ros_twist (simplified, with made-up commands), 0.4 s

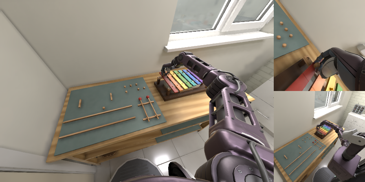R 635 -357 124, 1 0 -100, 95 31 1, 0, tips 11 33 102, 22 52 105, 5 39 100, -9 36 47, -18 35 43. Base. Head -13 47. Camera 127 -21 552, 66 -15 -73, -22 -97 0

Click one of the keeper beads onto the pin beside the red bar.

twist: {linear: {x: 0.001, y: 0.001, z: -0.002}, angular: {x: 0.01, y: 0.01, z: 0.01}}
gripper: {position: 0.000}
thumb: {thumb_x: 0.002, thumb_y: -0.030, thumb_z: 0.014}
index: {index_x: 0.000, index_y: 0.012, index_z: 0.005}
middle: {middle_x: 0.001, middle_y: 0.018, middle_z: 0.008}
ring: {ring_x: 0.000, ring_y: 0.000, ring_z: 0.000}
little: {little_x: 0.000, little_y: 0.000, little_z: 0.000}
cmd_vel: {linear: {x: 0.000, y: 0.000}, angular: {z: 0.000}}
head: {pan: 0.00, tilt: 0.00}
